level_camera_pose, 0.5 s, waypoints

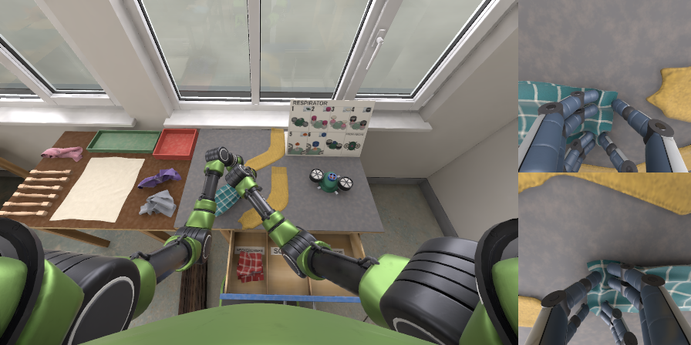R -66 823 429, -13 99 3, -61 -5 -79, 7, tips 0 -13 145, 12 12 147, -12 12 147. L -110 823 491, 3 100 -7, 77 2 64, 19, tips 0 19 146, 12 -17 146, -12 -17 147. Base. Head 0 57. Camera 1601, 0 84 54, 100 0 0
R484706357487599503439495421007t500500500i500500500m500500500 L473706373503600493577502564019t500500500i500500500m500500500 B500500500 E500500

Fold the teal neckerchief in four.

R483707356487599503439494421000t500504500i500491500m500489499 L471707371503600492577503564002t500491500i500508501m500511500
